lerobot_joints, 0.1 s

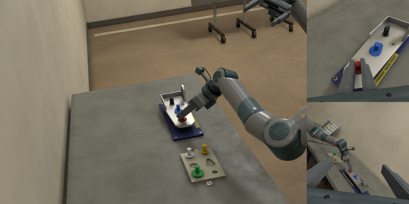R joints -17 41 66 127 -53 78 -57, 362 -431 337, 65 76 -7, 72 -58 39, 128. L joints 57 11 -67 94 -154 69 42, 726 -110 68, 63 -38 -68, -52 -86 0, 15. Torso joints 729. Base. Camera 700 1313 817, 8 -90 -43, -99 -3 -12
{"right_j1.pos": -17.3, "right_j2.pos": 40.7, "right_j3.pos": 66.3, "right_j4.pos": 127.3, "right_j5.pos": -53.2, "right_j6.pos": 78.2, "right_j7.pos": -56.7, "right_grip.pos": 100, "left_j1.pos": 56.8, "left_j2.pos": 11.2, "left_j3.pos": -67.2, "left_j4.pos": 94.3, "left_j5.pos": -153.7, "left_j6.pos": 69.1, "left_j7.pos": 42.3, "left_grip.pos": 11, "t1.pos": 729.0, "forward.pos": 0.0, "left.pos": 0.0, "turn_left.pos": 0.0}

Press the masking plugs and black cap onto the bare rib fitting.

{"right_j1.pos": -17.2, "right_j2.pos": 40.9, "right_j3.pos": 65.9, "right_j4.pos": 127.1, "right_j5.pos": -53.4, "right_j6.pos": 78.1, "right_j7.pos": -56.7, "right_grip.pos": 100, "left_j1.pos": 56.2, "left_j2.pos": 11.0, "left_j3.pos": -67.6, "left_j4.pos": 92.9, "left_j5.pos": -153.5, "left_j6.pos": 68.4, "left_j7.pos": 42.0, "left_grip.pos": 0, "t1.pos": 728.2, "forward.pos": -0.1, "left.pos": 0.1, "turn_left.pos": 0.0}
